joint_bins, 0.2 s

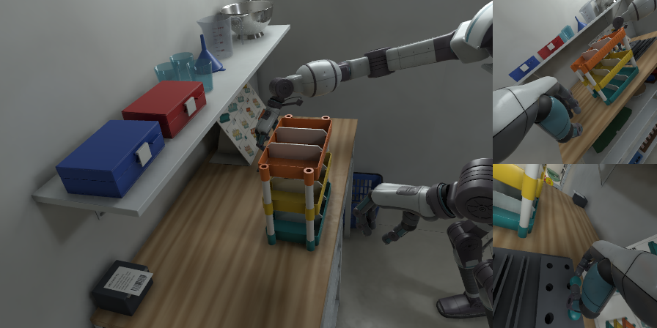R joints 76 53 -52 79 82 -56 -27, 826 -383 54, 0 -1 -100, 77 64 -1, 8, tips 24 36 133, 27 76 135, 9 54 82. L joints 123 89 -99 121 96 -37 -13, 628 370 272, 22 -12 -97, -74 63 -25, 20, tips 22 -38 153, 34 -78 154, 9 -78 154. Torso joints 452. Base. Camera 870 963 883, 4 -83 -55, -99 3 -12

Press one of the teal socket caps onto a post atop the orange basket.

128 128 128 128 128 128 128 0 128 128 128 128 128 128 128 128 128 128 128 128 128 128 128 128 44 128 128 128 128 128 128 128 128 128 128 128 128 128
